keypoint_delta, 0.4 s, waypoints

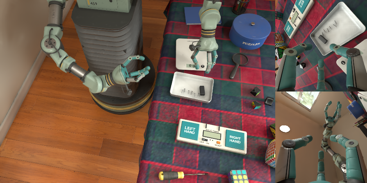R -2 855 657, 93 -34 15, -10 16 98, 56, tips 0 -35 146, 32 18 147, -31 18 147. L 281 918 692, 2 86 -51, -88 25 39, 55, tips 0 35 147, 31 -18 147, -31 -18 147. Camera 1045, -3 85 53, 100 4 0

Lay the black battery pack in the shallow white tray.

done
